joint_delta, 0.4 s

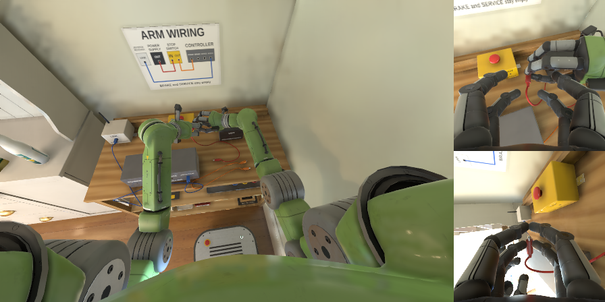R joints -6 -12 85 19 83 -72 123, 624 60 189, 41 83 -38, -13 -36 -93, 0, tips 18 -7 146, 18 6 146, -18 12 147, -18 -12 147. L joints -9 -37 81 79 35 -91 107, 571 88 225, 70 -25 -67, -33 -94 0, 72, tips 18 44 147, 18 -44 147, -18 -23 147, -18 23 147. Torso joints 703. Base. Camera 102 -10 736, 53 -7 -85, -14 -99 0

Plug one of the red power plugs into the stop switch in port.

Rt500501499i500498499m500493497r500508498 L510529463479502555453501i500500500m500500500r500500500 B500500500
